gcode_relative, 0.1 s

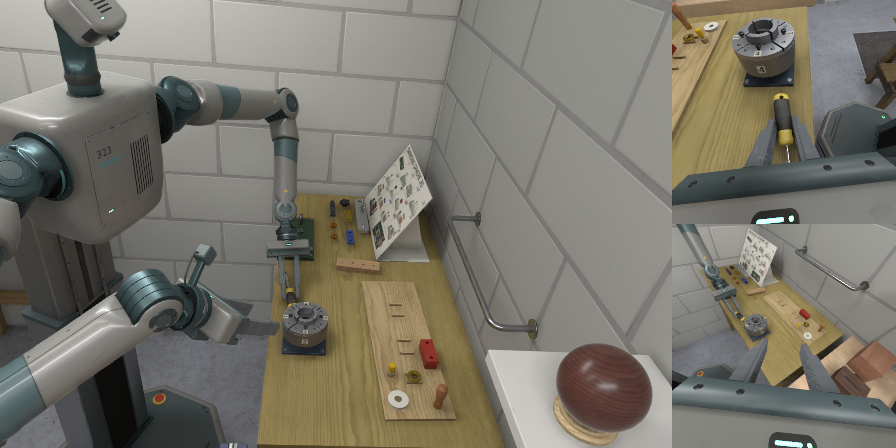R 526 -158 395, 25 72 -64, 94 -33 0, 60. L 383 317 20, 37 -58 -73, -84 -54 0, 30. Camera 843 -751 1043, -25 80 -54, 93 35 8

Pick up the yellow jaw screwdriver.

T1 G91 G1 X2.6 Y6.5 Z-4.1 A0.4 B-0.2 C1.0 S54.8
T2 G91 G1 X-0.1 Y0.0 Z6.1 A0.0 B0.0 C0.0 S19.8
